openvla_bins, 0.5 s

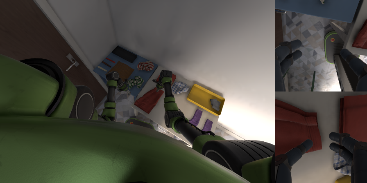R 227 -42 942, 17 13 98, 52 -86 3, 31, tips 0 -25 145, 12 24 147, -12 24 147. L -127 6 878, -2 38 92, 88 45 -17, 75, tips 0 47 146, 12 -45 146, -12 -45 147. Base. Camera 1709, 0 -39 -92

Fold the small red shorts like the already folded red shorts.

128 138 152 128 128 128 63 128 128 128 128 128 128 128 128 128 128 138 152 128 128 128 153 128 128 128 128 128 128 128 128 128 128 128 128
